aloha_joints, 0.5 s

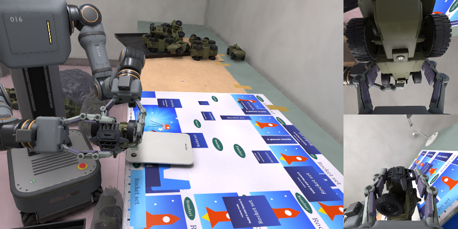R joints 43 -11 62 74 -51 165, 741 59 842, 57 82 7, 47 -25 -84, 58. L joints 31 2 103 29 -82 -27, 666 124 798, 71 -45 -54, 57 82 7, 81. Torso joints 435. Camera 1182 -78 1171, -71 49 -50, 52 85 9
[0.547, 0.034, 1.802, 0.501, -1.435, -0.468, 0.76, 0.759, -0.186, 1.090, 1.292, -0.887, 2.885, 0.55, 0.435]

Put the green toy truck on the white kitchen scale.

[0.548, 0.033, 1.800, 0.501, -1.434, -0.469, 0.67, 0.727, -0.204, 1.121, 1.275, -0.888, 2.887, 0.46, 0.435]
